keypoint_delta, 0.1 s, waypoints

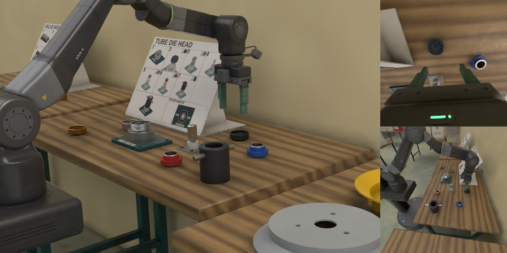R 106 412 1780, -1 100 -1, 60 0 -80, 80. Base. Camera 523, -1 25 97, 100 4 0

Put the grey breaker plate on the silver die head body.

R518544540500500502500500502 B500499500
